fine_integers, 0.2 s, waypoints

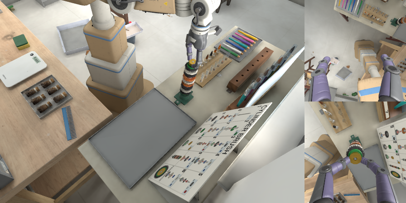R 562 -245 244, 0 1 -100, 62 -78 0, 22, tips 0 -20 145, 0 19 146. L 422 214 550, 0 0 -100, 0 -100 0, 126, tips 0 75 146, 0 -74 147. Base. Camera 622 -822 804, -20 51 -83, 93 37 1
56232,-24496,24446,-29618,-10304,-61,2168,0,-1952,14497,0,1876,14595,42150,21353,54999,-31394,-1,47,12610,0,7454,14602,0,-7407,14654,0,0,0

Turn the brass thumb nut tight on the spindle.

56406,-24465,24555,-31293,-3118,-73,710,0,583,13225,0,-1809,12517,42169,21369,54990,-31402,-3,29,12610,0,7454,14602,0,-7407,14654,19,0,3
